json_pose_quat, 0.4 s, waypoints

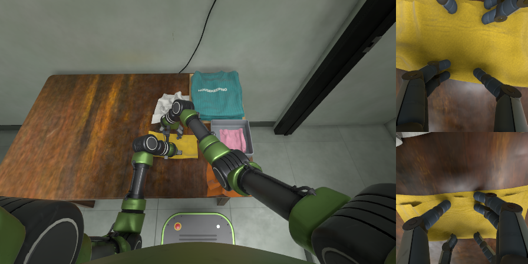R 561 134 18, -5 0 -100, -7 -100 0, 40, tips 0 -29 145, 12 28 147, -12 28 147. L 459 141 20, 28 6 -96, -5 -100 -7, 40, tips 0 29 145, 12 -28 147, -12 -28 147. Base. Head 0 60. Camera 99 1 859, 50 0 -87, 0 -100 0
{"right": {"position": [0.561, 0.134, 0.018], "rotation": [0.001, 0.999, -0.035, -0.027], "gripper": 0.040, "thumb": [0.000, -0.029, 0.145], "index": [0.012, 0.028, 0.147], "middle": [-0.012, 0.028, 0.147]}, "left": {"position": [0.459, 0.141, 0.020], "rotation": [0.032, -0.989, 0.028, -0.142], "gripper": 0.040, "thumb": [0.000, 0.029, 0.145], "index": [0.012, -0.028, 0.147], "middle": [-0.012, -0.028, 0.147]}, "base": [0.000, 0.000, 0.000], "head": [-0.001, 1.049]}

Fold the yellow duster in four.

{"right": {"position": [0.561, 0.139, 0.016], "rotation": [0.003, 0.999, -0.035, -0.027], "gripper": 0.026, "thumb": [0.000, -0.021, 0.145], "index": [0.012, 0.020, 0.147], "middle": [-0.012, 0.020, 0.147]}, "left": {"position": [0.459, 0.148, 0.019], "rotation": [0.033, -0.989, 0.028, -0.141], "gripper": 0.026, "thumb": [0.000, 0.021, 0.146], "index": [0.012, -0.020, 0.147], "middle": [-0.012, -0.019, 0.147]}, "base": [0.000, -0.001, 0.000], "head": [0.002, 1.049]}
